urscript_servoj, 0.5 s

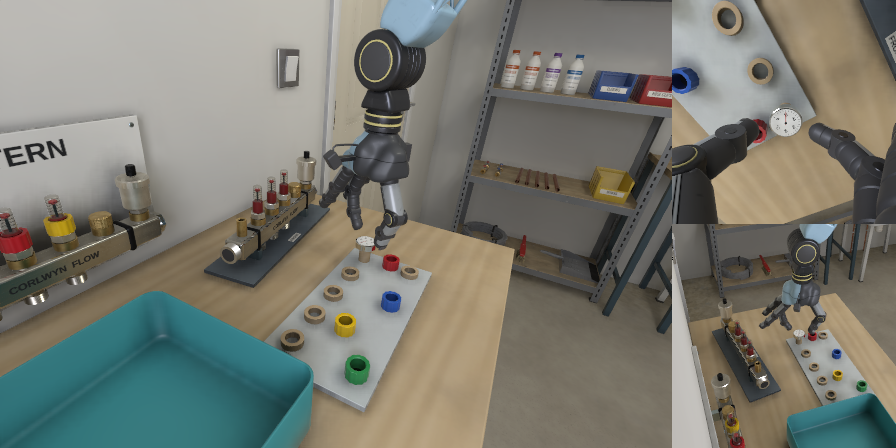R joints 20 40 9 111 -12 30 22, 661 -130 81, 0 0 -100, 91 -41 0, 52, tips 0 -39 176, 30 118 163, 0 37 178, -30 124 157. Torso joints 622. Camera 383 385 378, 50 -74 -45, -80 -59 7
servoj([0.3408, 0.6978, 0.1614, 1.9408, -0.2102, 0.5168, 0.3858])
rq_move(168)
set_thumb([0.000, -0.039, 0.176])
set_index([0.030, 0.118, 0.163])
set_middle([0.000, 0.037, 0.178])
set_ring([-0.030, 0.124, 0.157])
set_torso([0.622])

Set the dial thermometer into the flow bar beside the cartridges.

servoj([0.3328, 0.7324, 0.1496, 1.9355, -0.2160, 0.4860, 0.3894])
set_thumb([0.000, -0.038, 0.176])
set_index([0.030, 0.125, 0.157])
set_ring([-0.030, 0.124, 0.158])
